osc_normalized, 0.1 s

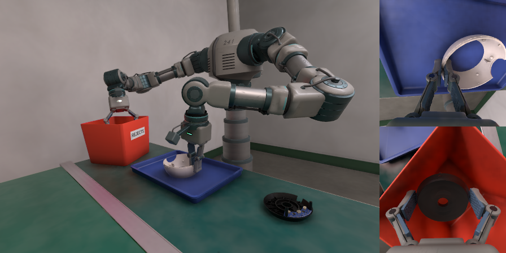R 545 -84 117, 7 40 -91, 98 -19 -1, 91. L 447 239 37, -4 -16 -99, 22 -96 15, 3. Camera 768 681 264, -56 -80 -19, -81 58 -6

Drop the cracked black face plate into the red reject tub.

[0.000, 0.000, 0.000, 0.000, 0.000, 0.000, -0.77, 0.002, -0.001, 0.002, 0.003, -0.002, 0.001, 1.00]
